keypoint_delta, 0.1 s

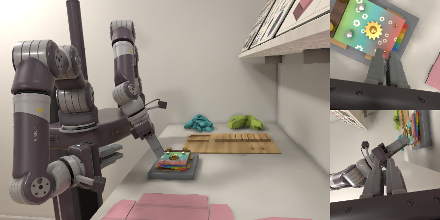R -142 209 658, 59 -2 81, 1 100 1, 12. L -37 276 835, 42 90 3, 6 0 -100, 12. Base. Camera 356, -1 16 99, 100 6 0

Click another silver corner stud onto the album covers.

R500500500 L510505502500500511501500488 B500500500
